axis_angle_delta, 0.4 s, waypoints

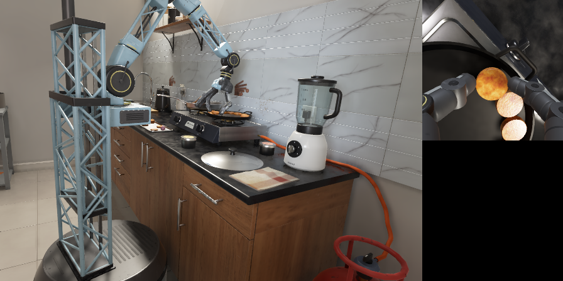R 564 -144 997, -26 3 -96, -50 85 16, 40, tips 0 -34 176, 30 104 172, 0 30 178, -30 103 172. Base. Camera -464 -1168 1157, 68 69 -23, 72 -69 7

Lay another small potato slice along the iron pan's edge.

position: 0.0 -0.1 -0.5; rotation: 0.99 0.11 0.00 0.3; gripper: 4.4; thumb: 0.0 -0.3 0.0; index: 0.0 0.0 0.0; middle: 0.0 0.2 0.0; ring: 0.0 0.0 0.0
